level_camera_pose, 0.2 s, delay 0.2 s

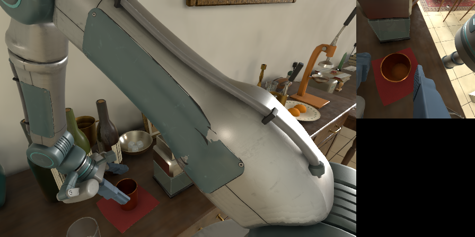R -147 530 401, 57 82 7, 11 1 -99, 90. Camera 616, 1 53 85, 100 -2 0
R463633350557582507511501401090

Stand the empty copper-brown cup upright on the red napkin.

R460612350557582507511500401090
